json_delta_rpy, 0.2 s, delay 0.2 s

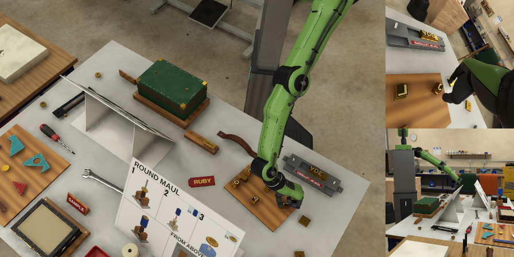R 8 -671 873, 4 -25 -97, 99 14 1, 19, tips 15 24 124, 15 71 126, 7 43 74, -10 40 66. Base. Camera -213 -1300 2150, -10 57 -81, 99 16 -1

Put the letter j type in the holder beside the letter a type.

{"arm": {"position": {"x": -1.1, "y": 2.3, "z": -10.1}, "rotation": {"roll": -1.3, "pitch": 0.3, "yaw": -1.0}, "grip": 0.15, "thumb": {"thumb_x": 0.8, "thumb_y": 4.4, "thumb_z": 0.0}, "index": {"index_x": 0.1, "index_y": -5.2, "index_z": 0.1}}}
